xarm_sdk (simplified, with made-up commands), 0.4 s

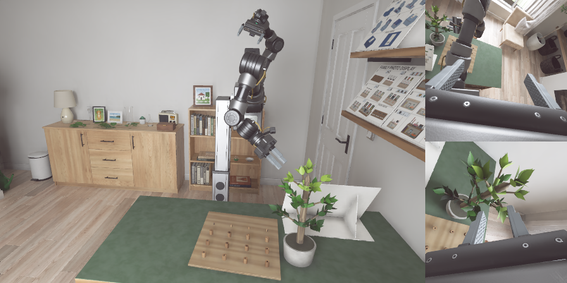R 175 -712 1220, 69 -43 -58, 27 -60 76, 40. L 29 -176 1753, -32 -74 -59, -93 13 35, 110. Base. Camera -4 -1763 1627, -10 95 -29, 99 10 1
right.set_servo_cartesian([175.5, -711.6, 1219.9, 127.6, -17.4, 45.2])
right.set_gripper_position(307)
left.set_servo_cartesian([29.3, -176.1, 1752.7, 149.4, -46.5, -74.6])
left.set_gripper_position(850)
base.move(0.0, 0.0, 0.0)

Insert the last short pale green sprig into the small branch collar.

right.set_servo_cartesian([94.6, -766.2, 1239.7, 130.7, -7.3, 36.1])
right.set_gripper_position(592)
left.set_servo_cartesian([29.2, -175.8, 1752.8, 149.4, -46.5, -74.6])
base.move(-0.1, 0.1, 0.0)
